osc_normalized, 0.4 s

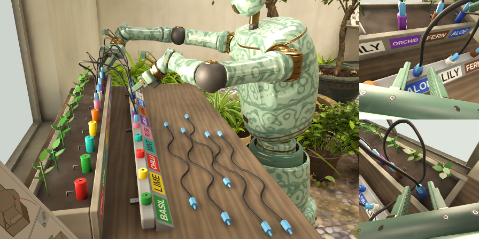R 773 -224 124, 49 60 -63, 77 -64 -1, 36. L 646 -13 75, 67 -39 -63, -50 -87 0, 36. Base. Camera 689 1225 437, -17 -91 -37, -98 18 1

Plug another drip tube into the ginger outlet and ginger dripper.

[-0.049, -0.048, 0.045, 0.000, 0.000, 0.000, 0.34, -0.016, 0.011, 0.038, 0.000, 0.000, 0.000, 0.34, 0.000, 0.000, 0.000]
